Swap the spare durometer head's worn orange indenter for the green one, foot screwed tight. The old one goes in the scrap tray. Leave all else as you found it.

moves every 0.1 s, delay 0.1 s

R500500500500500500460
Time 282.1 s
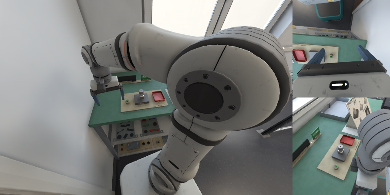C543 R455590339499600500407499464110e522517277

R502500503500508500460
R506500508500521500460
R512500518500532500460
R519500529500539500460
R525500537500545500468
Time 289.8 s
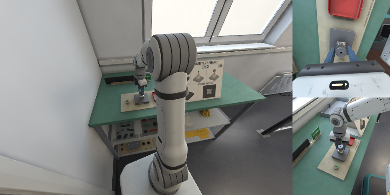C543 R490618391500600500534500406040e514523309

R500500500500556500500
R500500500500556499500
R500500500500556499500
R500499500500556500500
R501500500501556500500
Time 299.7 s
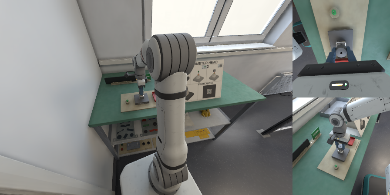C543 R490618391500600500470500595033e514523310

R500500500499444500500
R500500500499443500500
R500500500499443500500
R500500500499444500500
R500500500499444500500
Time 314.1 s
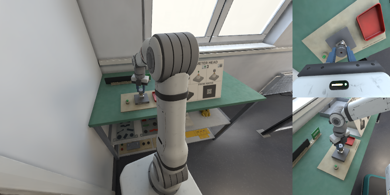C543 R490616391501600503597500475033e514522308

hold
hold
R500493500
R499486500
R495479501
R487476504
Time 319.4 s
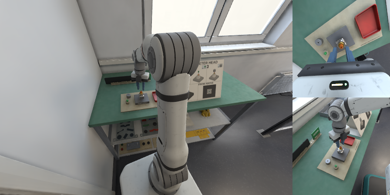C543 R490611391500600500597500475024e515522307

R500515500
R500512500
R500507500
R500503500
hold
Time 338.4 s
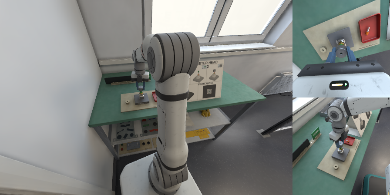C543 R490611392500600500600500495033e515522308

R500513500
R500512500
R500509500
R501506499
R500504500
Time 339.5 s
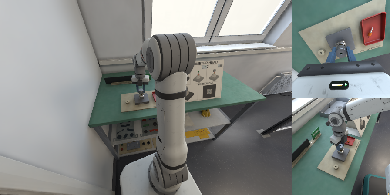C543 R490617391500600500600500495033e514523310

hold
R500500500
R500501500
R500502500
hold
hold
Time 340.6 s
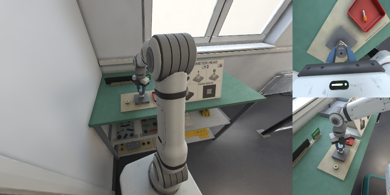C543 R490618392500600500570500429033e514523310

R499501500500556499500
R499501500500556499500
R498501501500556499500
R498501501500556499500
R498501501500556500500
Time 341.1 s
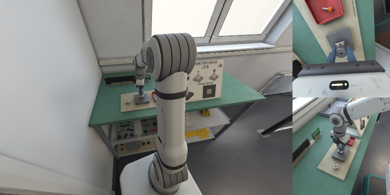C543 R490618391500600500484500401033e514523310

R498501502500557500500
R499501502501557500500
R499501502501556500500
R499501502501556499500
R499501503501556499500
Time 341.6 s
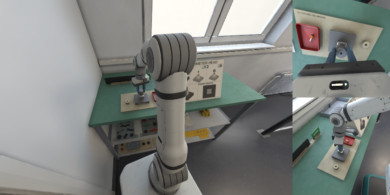C543 R490618391500600500407500464033e514523310

R500500503501556499500
R500500502501556499500
R500500502501556499500
R500499502501557499500
R500499501500557499500
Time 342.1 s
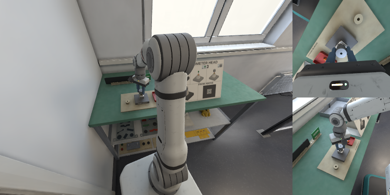C543 R489618391499600500422500563033e514523310

R501499501500556499500
R501499501500556499500
R501499501500556499500
R501500500500552499510
R501500500500533499507
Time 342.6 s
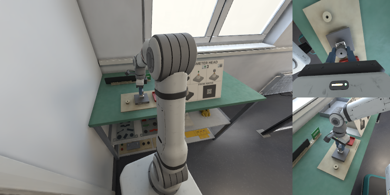C543 R489618391499600500514500599033e514523309

hold
R500500500500502499500
R500500500500497499500
R500500500500483500500
R500499500499466500500
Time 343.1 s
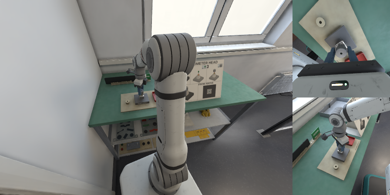C543 R490618391500600500529500596040e514523310

R500499500499454500500
R500500500500447500500
R500500499500444501500
R500500499499444501500
R500500500499444500500
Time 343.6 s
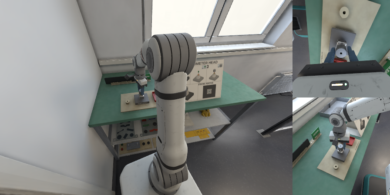C543 R489618391500600500434500575040e514523310

R500500500500444500500
R500500500500444500500
R501500500500444500500
R500500500499444500500
R500499500499444500500
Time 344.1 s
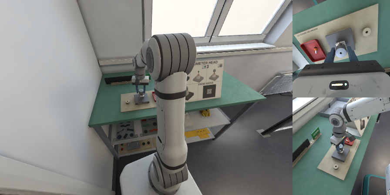C543 R490618391500600500402500481040e514523310

R500499500500443501500
R500500500500443501500
R500500500500444500500
R500500500500444500500
R500500500500444500500
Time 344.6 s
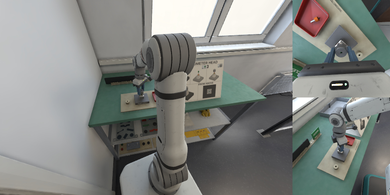C543 R490618391500600500467500406040e514523309

R501500500500444500500
R500500500499444500500
R500500500499444500500
R500500500500444500500
R500499500500445501500
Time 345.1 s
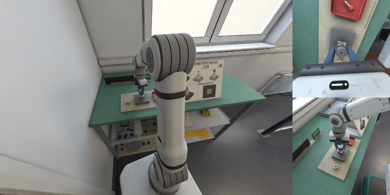C543 R490618391500600500556500417040e514523310

R500499499500450501500
R500500500500458500500
R500500500500475500500
R500500500500491500500
hold
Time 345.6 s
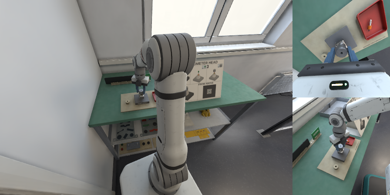C543 R490618391500600500597500474040e514523310

R500500500500500500460
R500500500
hold
hold
hold
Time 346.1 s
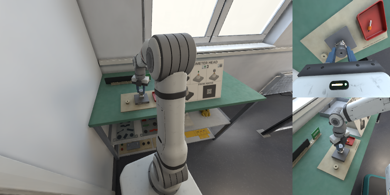C543 R490618391500600500597500474034e514523310

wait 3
R499499500500523500500
R499499500500546500500
R499499500500556500500
R499499500501557499500
R499499500501557499500
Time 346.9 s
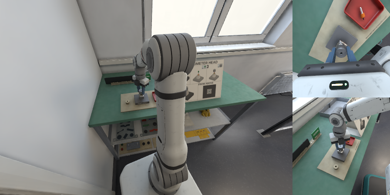C543 R490618391500600500570500429034e514523310

R499499500500557500500
R499499500500557500500
R499499500500557500500
R499499500500557500500
R499499500500557499500
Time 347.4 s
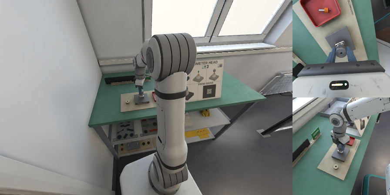C543 R490618391500600500474500403034e514523310

R499499500500557499500
R499499500501557499500
R499499501501557499500
R499499501501557499500
R499499501501557499500
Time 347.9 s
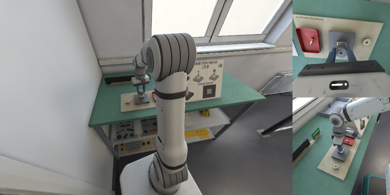C543 R490618391500600499404500474034e514523310

R500499501501557499500
R500499501501557499500
R500499501500557499500
R500499500500557499500
R500499500500557499500
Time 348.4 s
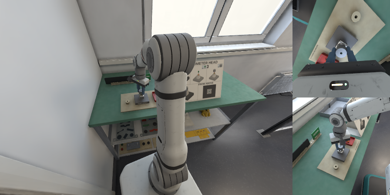C543 R490618391499600500437500577034e514523310

R500499500500556499500
R500499500500556499500
R500499500500556499500
R500499500500552499510
R500499500500533499507
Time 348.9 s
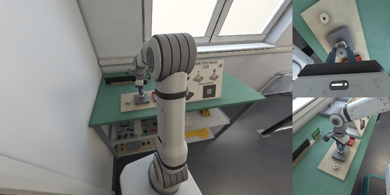C543 R490618391499600500534500594034e514523309

R500499500500513499500
hold
R500501500499497500500
R500500500499482500500
R500500500500466500500
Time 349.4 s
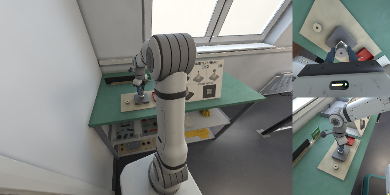C543 R490618391500600500548500587041e514523310

R500500499500454501500
R500500499500447501500
R501500500500444500500
R500499500500444500500
R500499500499444500500
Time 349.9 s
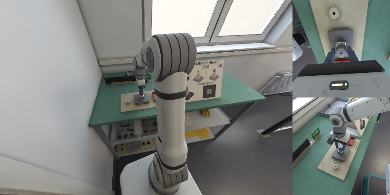C543 R490618391500600500470500596041e514523310

R500500500499444500500
R500500500500444500500
R500500500500444501500
R500500500499444500500
R500500500499444500500
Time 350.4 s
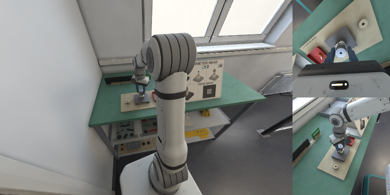C543 R490618391500600500401500513041e514523310

R500500500500443500500
R501499500500443501500
R500500500500444500500
R500500500500444500500
R500500499500444500500
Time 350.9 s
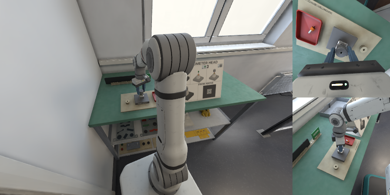C543 R490619391500600500439500420041e514523310

R500499500499444500500
R500500500499444500500
R500500500500444500500
R500500500500444501500
R500499500500445501500
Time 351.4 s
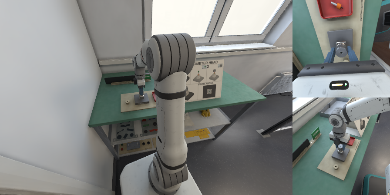C543 R490618391500600500538500408041e514523310

R500500500500450500500
R500500500500458500500
R500500500500475500500
R501500500500491500500
hold
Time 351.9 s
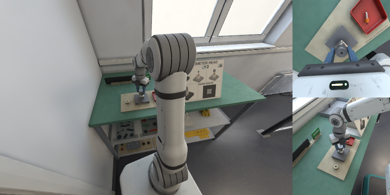C543 R490618391500600500589500454041e514523310

R500499500500500500460
hold
hold
hold
hold
hold
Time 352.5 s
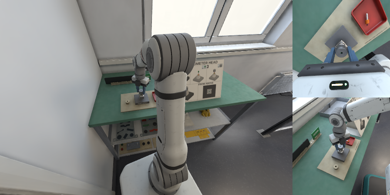C543 R490618391500600500589500455041e514523310

hold
hold
hold
hold
R499500500500523500500
R499500500500546500500
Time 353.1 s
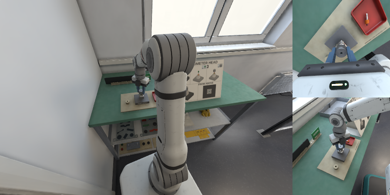C543 R490618391500600500583500444034e514523310

R499500500500556500500
R499500500500557500500
R499500500500557499500
R499500500500557499500
R499500500501557499500
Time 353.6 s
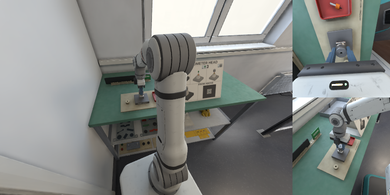C543 R490618391500600500505500400034e514523310

R499500500501557499500
R499500500500557500500
R499500500501557500500
R499500500501557500500
R499500500500557500500
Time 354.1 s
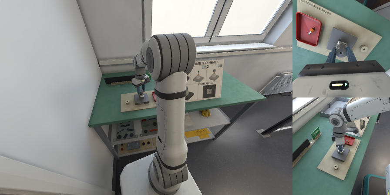C543 R490618391500600500416500446034e514523310

R499500500500556499500
R500500500501556499500
R500500500501557499500
R500500500500557499500
R500500500500556499500
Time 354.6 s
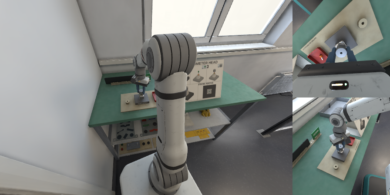C543 R490618391499600500411499545034e514523310

R500500500500556499500
R500500500500556499500
R500500500500556499500
R500500500500557499500
R500500500500557499500
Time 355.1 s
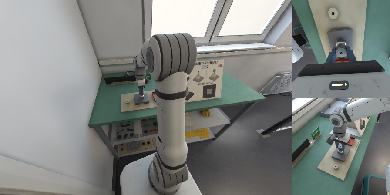C543 R490619391499600500505500600034e514523310

R500500500500556499500
R500500500500552499510
R500500500500533500507
R500500500500512500500
hold
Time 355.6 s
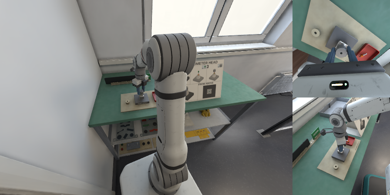C543 R490619391499600500569500573042e514523310

R500500500500497499500
R500500500500483500500
R500500500500466500500
R500500500500453500500
R500500500499447500500
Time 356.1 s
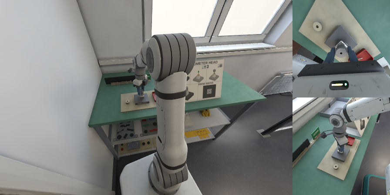C543 R490619391500600500531500595041e514523310

R500500500499445500500
R500500500500444501500
R500499499500444501500
R500499499500444500500
R500500500499444500500
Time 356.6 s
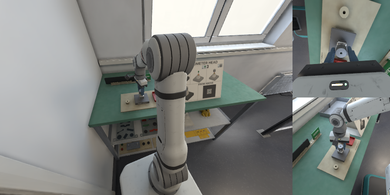C543 R489619391500600500434500575041e514523310

R500500500499444500500
R501500500500444500500
R500500500500443500500
R500500500499443500500
R500500500499444500500
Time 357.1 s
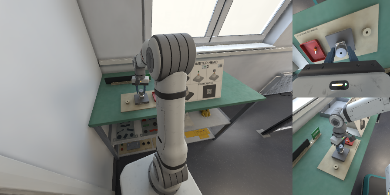C543 R490619391500600500400500491041e514523310

R500499500500444501500
R500499500500444501500
R500500500500444500500
R500500500500444500500
R500500500500444500500
